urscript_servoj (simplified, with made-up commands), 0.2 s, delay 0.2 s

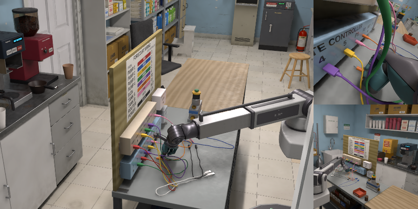R joints -38 86 263 -37 -92 131, 722 360 26, 32 8 -94, 6 -100 -7, 0, tips 18 39 105, 19 58 104, 6 37 87, -9 31 78, -18 32 70. Torso joints 628. Base. Camera 331 1957 1028, 24 -89 -40, -96 -27 2
servoj([-0.6559, 1.5032, 0.263, -0.6450, -1.6076, 2.2942])
rq_move(255)
set_thumb([0.018, 0.039, 0.105])
set_index([0.019, 0.058, 0.104])
set_middle([0.006, 0.037, 0.087])
set_ring([-0.009, 0.031, 0.078])
set_little([-0.018, 0.032, 0.070])
set_torso([0.628])
set_base([0.000, 0.000, 0.0000])

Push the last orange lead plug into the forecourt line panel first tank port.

servoj([-0.6318, 1.4857, 0.274, -0.6463, -1.5980, 2.3101])
rq_move(237)
set_thumb([0.019, 0.027, 0.105])
set_index([0.018, 0.066, 0.106])
set_middle([0.006, 0.037, 0.086])
set_little([-0.018, 0.032, 0.071])
